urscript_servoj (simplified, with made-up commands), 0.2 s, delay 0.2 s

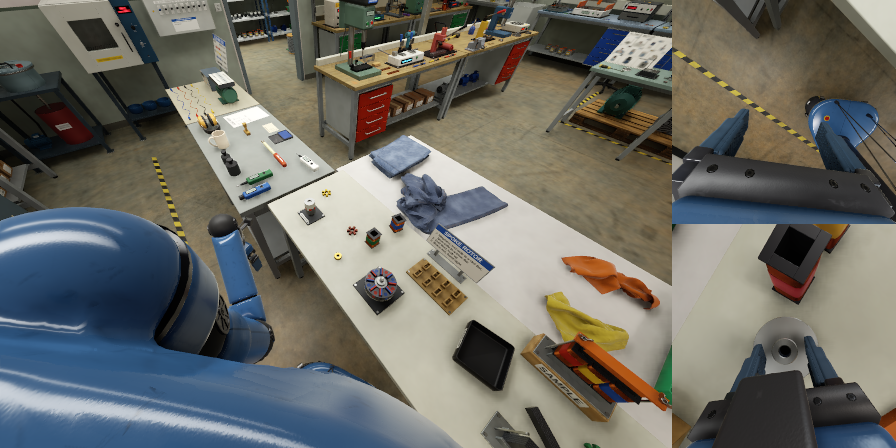R joints 78 25 60 0 -59 0, 207 -801 27, 9 -43 -90, -98 -21 0, 56. L joints 47 5 111 1 -112 129, 342 495 131, 5 4 -100, -7 -100 -5, 94. Torso joints 792. Base. Camera 100 30 862, 57 25 -78, 40 -92 0
right: servoj([1.3578, 0.4396, 1.0400, -0.0009, -1.0233, -0.0037])
right: rq_move(102)
left: servoj([0.8231, 0.0827, 1.9407, 0.0093, -1.9593, 2.2477])
left: rq_move(0)
set_torso([0.792])
set_base([0.000, 0.000, 0.0000])

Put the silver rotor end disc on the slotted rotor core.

right: servoj([1.3562, 0.4511, 1.0069, -0.0020, -1.0017, -0.0017])
right: rq_move(211)
left: servoj([0.8223, 0.0823, 1.9417, 0.0087, -1.9595, 2.2483])
